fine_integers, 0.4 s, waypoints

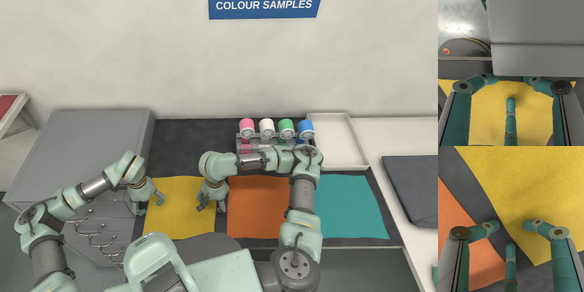R 393 -133 14, 1 3 -100, 96 27 2, 46, tips 0 -31 146, 27 16 146, -27 15 146. L 454 99 15, -1 -2 -100, 96 27 -1, 49, tips 0 33 147, 29 -17 147, -28 -16 147. Base. Camera -44 -46 892, 61 -15 -78, -26 -96 -2
39264,-13330,1421,-18986,-24921,-447,4586,0,-3059,14558,2741,1605,14605,-2659,1481,14557,45351,9905,1528,18908,24990,-361,4950,0,3279,14692,2859,-1656,14666,-2795,-1643,14691,0,0,0

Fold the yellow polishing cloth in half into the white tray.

39378,-12950,1183,-18980,-24916,-436,3827,0,-2579,14645,2482,1427,14607,-2266,1289,14639,45266,9600,1397,18926,24989,-412,3903,0,2653,14649,2460,-1356,14666,-2295,-1343,14691,7,9,4
